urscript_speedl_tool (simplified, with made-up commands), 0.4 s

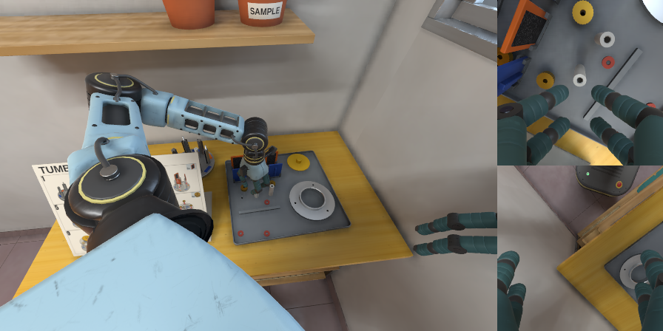R 330 308 74, 0 100 0, -85 0 53, 112, tips 19 -66 131, 19 66 131, -19 66 131, -19 -66 131. L 15 549 376, 0 100 0, 66 0 -75, 21, tips 19 18 131, 19 -19 131, -19 -18 131, -19 18 131. Base. Head 49 50. Camera 1469, 0 77 64, 100 0 0

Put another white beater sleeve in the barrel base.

right: speedl(in_tool([0.000, 0.000, 0.000, 0.00, 0.00, 0.00]), a=5)
right: rq_move(0)
right: set_thumb([0.000, 0.000, 0.000])
right: set_index([0.000, 0.000, 0.000])
right: set_middle([0.000, 0.000, 0.000])
right: set_ring([0.000, 0.000, 0.000])
left: speedl(in_tool([0.000, -0.001, 0.070, 0.00, 0.00, 0.00]), a=5)
left: rq_move(208)
left: set_thumb([0.000, 0.000, 0.000])
left: set_index([0.000, 0.000, 0.000])
left: set_middle([0.000, 0.000, 0.000])
left: set_ring([0.000, 0.000, 0.000])
set_base([0.000, 0.000, 0.000])
set_head([0.00, 0.00])
